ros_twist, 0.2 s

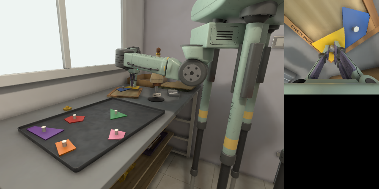R 500 -544 57, 0 0 -100, 68 -74 0, 12. Base. Camera 443 665 319, -1 -96 -27, -100 0 2

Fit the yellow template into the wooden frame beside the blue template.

twist: {linear: {x: -0.002, y: 0.000, z: -0.057}, angular: {x: 0.00, y: 0.00, z: -0.04}}
gripper: {position: 0.000}
cmd_vel: {linear: {x: 0.000, y: 0.000}, angular: {z: 0.00}}
